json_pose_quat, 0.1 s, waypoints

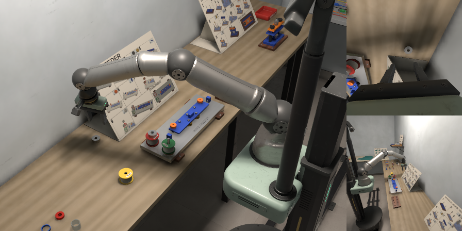R 659 245 114, 5 -22 -97, 96 27 -1, 50. Base. Camera -342 1155 1201, 45 -63 -63, -82 -58 0
{"arm": {"position": [0.659, 0.245, 0.114], "rotation": [0.088, 0.600, 0.792, -0.071], "gripper": 0.050}, "base": [0.000, 0.000, 0.000]}

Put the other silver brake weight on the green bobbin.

{"arm": {"position": [0.676, 0.248, 0.101], "rotation": [0.086, 0.597, 0.795, -0.063]}}
